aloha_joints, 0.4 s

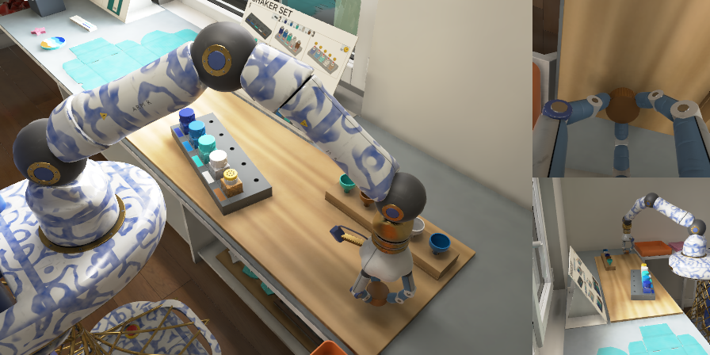R joints 36 57 -28 77 30 52 -59, 406 -448 64, 1 -2 -100, 98 -21 1, 34, tips 0 -23 146, 22 14 145, -22 13 145. Torso joints 506. Base. Camera -40 -661 798, 47 55 -69, 75 -66 -2
[0.620, 0.989, -0.489, 1.351, 0.519, 0.908, -1.024, 0.24, 0.000, -0.023, 0.146, 0.022, 0.014, 0.145, -0.022, 0.013, 0.145, 0.506, 0.000, 0.000, 0.000]

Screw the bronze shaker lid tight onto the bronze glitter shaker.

[0.547, 0.730, -0.337, 1.724, 0.329, 0.737, -1.612, 0.13, 0.000, 0.004, 0.130, -0.012, -0.007, 0.121, 0.012, -0.007, 0.122, 0.505, 0.000, 0.000, 0.000]
